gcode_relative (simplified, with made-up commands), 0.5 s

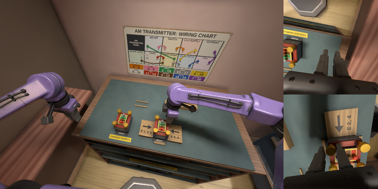R 459 -113 109, 0 0 -100, -100 2 0, 30. L 370 340 201, 0 0 -100, 10 100 0, 17. Base. Head 5 48. Camera 129 7 662, 67 6 -74, 9 -100 0

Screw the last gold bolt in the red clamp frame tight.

T1 G91 G1 X-0.1 Y0.2 Z-0.8 A0.1 B-0.3 C64.6 S30.2
